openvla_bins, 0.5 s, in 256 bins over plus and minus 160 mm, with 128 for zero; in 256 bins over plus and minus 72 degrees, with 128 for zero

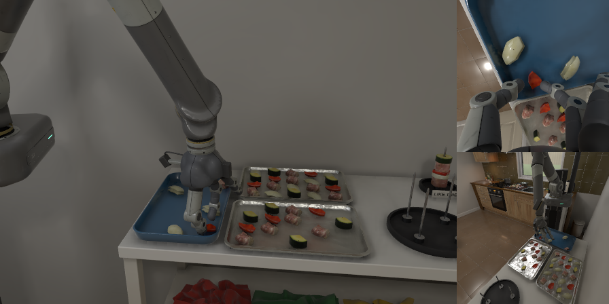R -50 153 883, 4 90 43, 39 -41 83, 31, tips 0 -29 176, 30 121 160, 0 25 177, -30 122 159. Base. Camera 491, -1 -94 -35

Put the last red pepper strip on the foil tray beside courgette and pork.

128 135 131 128 128 128 50 128 128 129 128 129 127 128 129 129 128 130 126 128 128 128
